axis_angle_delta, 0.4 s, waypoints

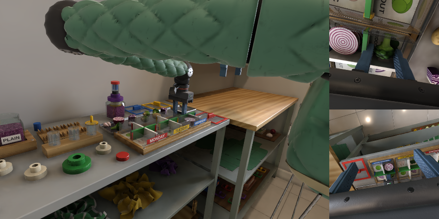R 410 -62 1109, 0 0 -100, 0 100 0, 110. L 643 -83 878, -1 0 -100, 100 0 -1, 39. Base. Camera 112 603 1164, 65 -71 -29, -72 -69 6

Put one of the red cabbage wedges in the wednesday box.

right position: 0.0 0.0 0.0; rotation: -0.64 -0.77 0.03 0.1
left position: 0.0 0.0 2.0; rotation: -0.64 -0.76 0.09 0.1
base: 0.0 0.0 0.0
